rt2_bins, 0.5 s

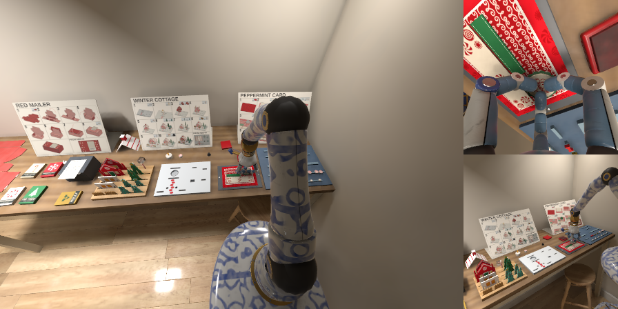R 505 27 17, 0 1 -100, 49 -87 -1, 12, tips 0 -14 132, 12 7 132, -12 7 132. Base. Head -5 49. Camera 17 144 726, 65 -6 -76, -9 -100 0

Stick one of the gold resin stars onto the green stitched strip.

0 125 104 150 128 128 122 219 128 125 129 130 130 128 126 129 128 128 128 128 128 128
